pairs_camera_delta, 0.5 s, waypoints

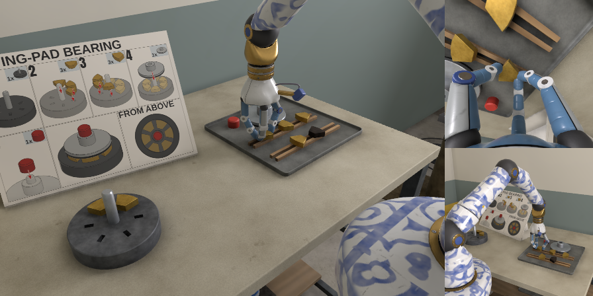R 90 -35 897, 3 85 52, -78 34 -52, 18, tips 0 -39 146, 6 2 147, -5 2 147. Base. Camera 479, -3 -85 -53

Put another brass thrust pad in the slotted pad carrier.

position x=-27 y=-42 z=-61 rotation rx=+0.2 ry=+2.4 rz=+1.6 grip=+5 thumb thumb_x=+0 thumb_y=+15 thumb_z=-4 index index_x=-19 index_y=-10 index_z=-14 middle middle_x=+20 middle_y=-10 middle_z=-15
